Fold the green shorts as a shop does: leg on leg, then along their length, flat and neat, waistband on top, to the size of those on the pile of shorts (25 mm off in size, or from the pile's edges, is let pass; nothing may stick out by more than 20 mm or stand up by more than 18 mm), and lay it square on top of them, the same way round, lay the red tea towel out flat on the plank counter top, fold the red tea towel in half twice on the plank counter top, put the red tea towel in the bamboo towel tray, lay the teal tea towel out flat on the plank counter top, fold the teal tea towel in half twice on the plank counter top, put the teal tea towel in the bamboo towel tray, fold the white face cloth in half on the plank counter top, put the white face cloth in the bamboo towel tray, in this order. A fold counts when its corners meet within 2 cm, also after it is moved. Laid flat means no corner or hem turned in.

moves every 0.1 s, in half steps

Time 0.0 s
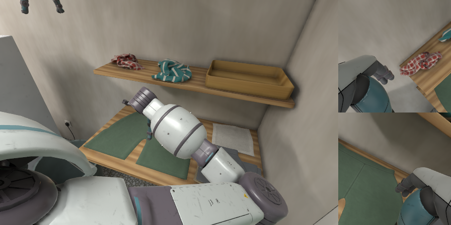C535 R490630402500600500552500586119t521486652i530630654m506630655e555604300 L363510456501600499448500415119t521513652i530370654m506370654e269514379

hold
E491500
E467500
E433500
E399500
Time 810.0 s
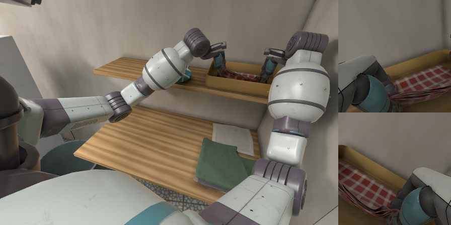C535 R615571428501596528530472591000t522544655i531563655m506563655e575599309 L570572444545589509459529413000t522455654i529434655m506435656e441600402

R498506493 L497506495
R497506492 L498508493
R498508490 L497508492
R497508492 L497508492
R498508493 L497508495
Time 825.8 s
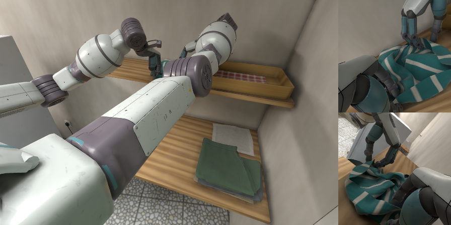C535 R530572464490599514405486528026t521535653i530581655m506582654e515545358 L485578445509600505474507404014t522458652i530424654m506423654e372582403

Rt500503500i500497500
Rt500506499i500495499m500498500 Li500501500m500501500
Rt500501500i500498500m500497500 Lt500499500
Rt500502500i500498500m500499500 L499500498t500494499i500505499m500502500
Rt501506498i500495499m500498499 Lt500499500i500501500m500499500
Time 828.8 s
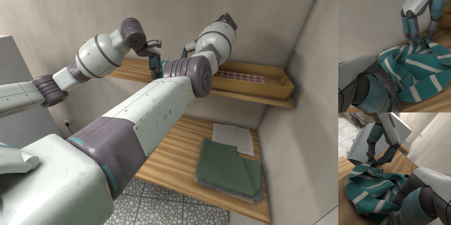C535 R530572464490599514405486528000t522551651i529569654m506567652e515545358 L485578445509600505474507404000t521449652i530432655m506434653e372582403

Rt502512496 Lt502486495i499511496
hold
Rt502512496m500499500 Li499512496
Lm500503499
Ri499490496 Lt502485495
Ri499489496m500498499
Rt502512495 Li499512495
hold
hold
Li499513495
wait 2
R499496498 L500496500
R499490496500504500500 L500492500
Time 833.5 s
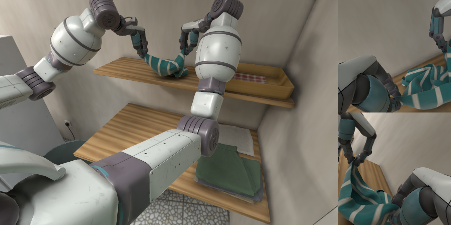C535 R522546448487594532445466576000t521552651i529569654m506567652e525588343 L470551446519595524472528408000t521448652i530432655m505435653e357575407

R481476475508530510500 L465470504509504497500
R478476474506530511500 L465470504509504495500e458494502
R477476472506530511500 L465470504509504495500
R475476473507530508500 L463470504509504495500
R474476473507530508500 L463468504508506493500t502485494
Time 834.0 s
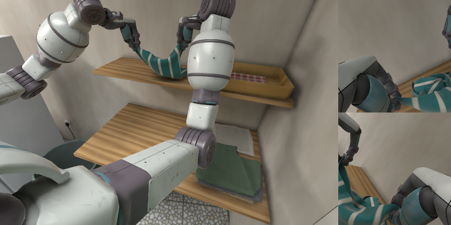C535 R517539441489590542471457585000t521552651i529569654m506567652e523597340 L461543447524592531470538412000t521448652i530432655m505435653e347574407

R470476475505530509500 L463470504508506493500
R470476475505530509500 L464470506509504495500
R470478475507530508500 L463470504509504495500
R470478475507530508500 L463472504509504495500
R470476475507530508500 L463472503509506495500
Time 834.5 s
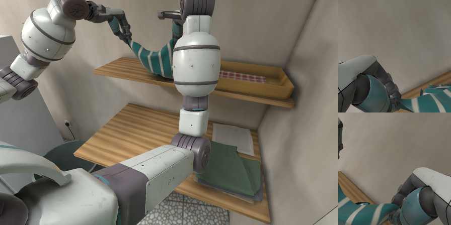C535 R509533435494587550499450587000t521552651i529569654m506567652e520602339 L452535449530588537469546417000t521448652i530432655m505435653e337574406

R468476475505530509500 L461472503509506495500
R466478476505528509500 L458474502509504495500e454500491
R467478478506524506500 L460474500509504495500e454498491
R469478477506520504500 L461474497507504495500
R471480478505512502500 L461480491505502496500
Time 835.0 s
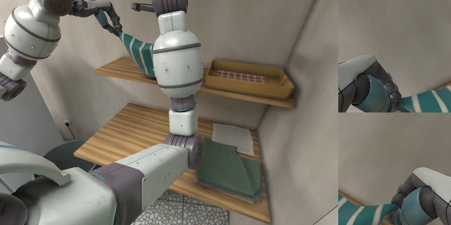C535 R502528429500584555520446582000t521552651i529569654m506567652e515603342 L443529449535584542468553422000t521448652i530432655m505435653e327574404

R474480482 L464482487506500498500
R481486488501500497500 L470486487504500499500
R486490490501500497500 L480490490502500499500
L490496495
hold
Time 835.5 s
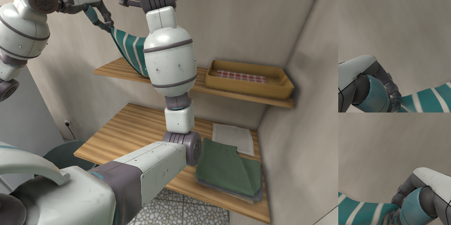C535 R496524425503582557523444579000t521552651i529569654m506567652e514601344 L435525447537582545468556424000t521448652i530432655m505435653e321574402

R501500502
hold
hold
hold
hold
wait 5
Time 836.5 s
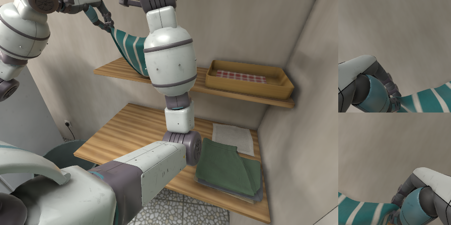C535 R497524425502582557523444580000t521552651i529569654m506567652e514601344 L435525447537582544468556424000t521448652i530432655m505435653e321574402

B495500500
B484500500
B468500499
L495492487502500499500 B454500499
B444500498
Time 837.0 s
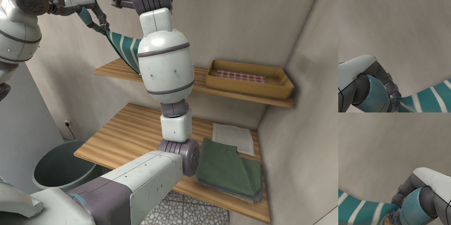C535 R494525417502583556524445580000t521552651i529569654m506567652e510601334 L432526438537582544468555423000t521448652i530432655m505435653e317574392

B441500499
B443500499
B452500499
B465500499
B481500499
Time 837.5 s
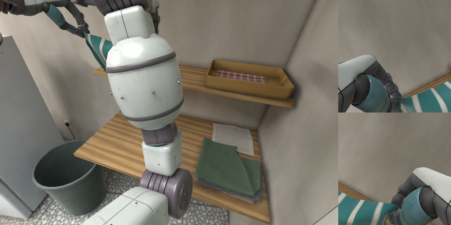C535 R484523387503582557524444579000t521552651i529569654m506567652e501601308 L422524408537581545468557424000t521448652i530432655m505435653e309574367

hold
hold
hold
hold
hold
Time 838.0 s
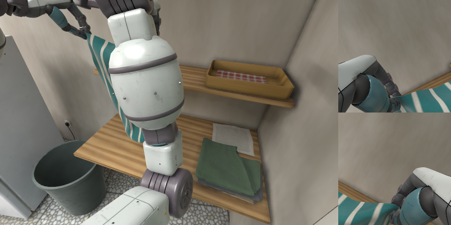C535 R485524389503582557524444580000t521552651i529569654m506567652e501601307 L423525410537582544468556424000t521448652i530432655m505435653e309574366

hold
hold
hold
hold
hold
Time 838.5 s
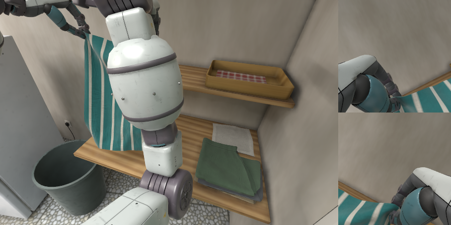C535 R485524388503582557524444579000t521552651i529569654m506567652e501601306 L423525410537582544468556424000t521448652i530432655m505435653e308574366

hold
hold
hold
hold
hold
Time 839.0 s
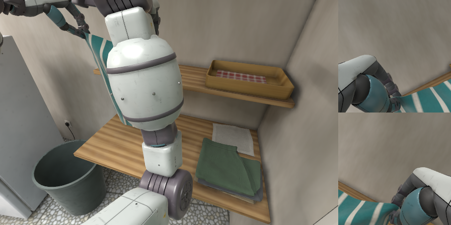C535 R484524388503582557524444579000t521552651i529569654m506567652e501601306 L423525409537582544468556424000t521448652i530432655m505435653e308574366

hold
hold
hold
hold
hold
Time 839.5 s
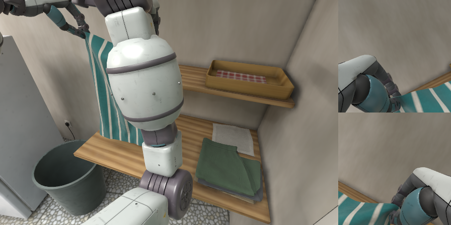C535 R484524388503582557524444579000t521552651i529569654m506567652e501601306 L423525409537582544468556424000t521448652i530432655m505435653e308574366

hold
hold
hold
hold
hold
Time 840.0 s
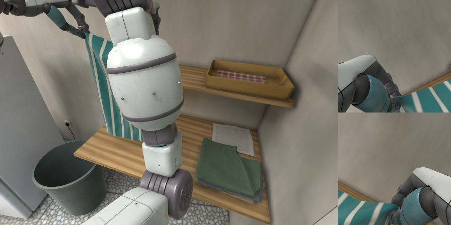C535 R484524388503582557524444579000t521552651i529569654m506567652e501601306 L423525409537582544468556424000t521448652i530432655m505435653e308574366

hold
hold
hold
hold
hold
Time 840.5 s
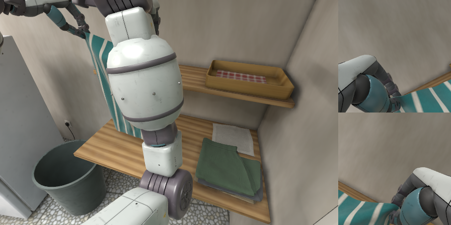C535 R484524388503582557524444579000t521552651i529569654m506567652e501601306 L423525409537582544468556424000t521448652i530432655m505435653e308574366

hold
hold
hold
hold
hold
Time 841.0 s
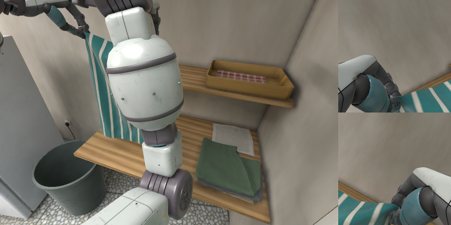C535 R484524388503582557524444579000t521552651i529569654m506567652e501601306 L423525409537582544468556424000t521448652i530432655m505435653e308574366

hold
hold
hold
hold
hold
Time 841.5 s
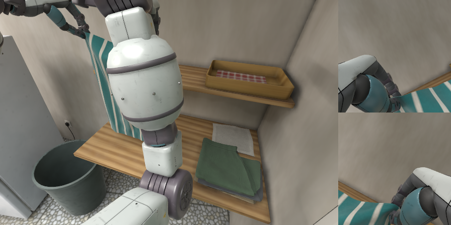C535 R484524388503582557524444579000t521552651i529569654m506567652e501601306 L423525409537582544468556424000t521448652i530432655m505435653e308574366

hold
hold
hold
hold
hold
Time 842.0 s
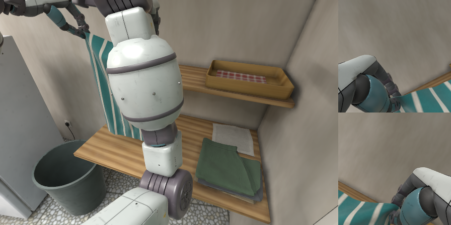C535 R484524388503582557524444579000t521552651i529569654m506567652e501601306 L423525409537582544468556424000t521448652i530432655m505435653e308574366

hold
hold
hold
hold
hold
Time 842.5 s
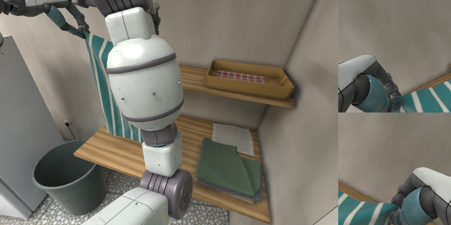C535 R484524388503582557524444579000t521552651i529569654m506567652e501601306 L423525409537582544468556424000t521448652i530432655m505435653e308574366

hold
hold
hold
hold
hold
